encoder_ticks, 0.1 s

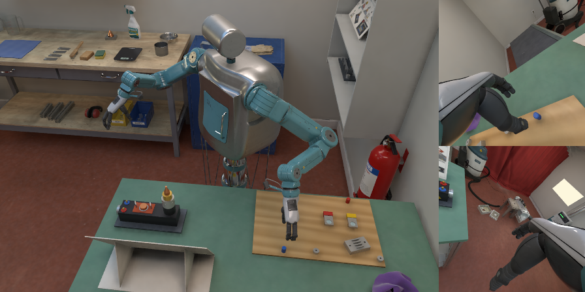R joints 29 47 -16 118 40 -90 30, 472 -315 249, 0 0 -100, 100 0 0, 96, tips 15 -12 123, 21 106 124, 4 106 125. L joints -50 30 52 130 26 -75 54, 177 576 151, 1 -1 -100, -45 -89 0, 63, tips 15 -8 124, 24 -86 125, 7 -86 125. Torso joints 450. Base. Camera 866 1157 1283, -43 -64 -64, -83 56 -1
2377,2582,1871,3394,2503,1028,2395,96,15,-12,123,21,106,124,4,106,125,1479,2389,2635,3522,2347,1199,2658,63,15,-8,124,24,-86,125,7,-86,125,450,0,0,2048

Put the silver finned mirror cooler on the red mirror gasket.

2377,2582,1870,3394,2503,1028,2395,96,15,-12,123,21,106,124,4,106,125,1484,2296,2727,3480,2395,1243,2515,64,15,-7,124,24,-86,125,7,-85,125,450,0,0,2048
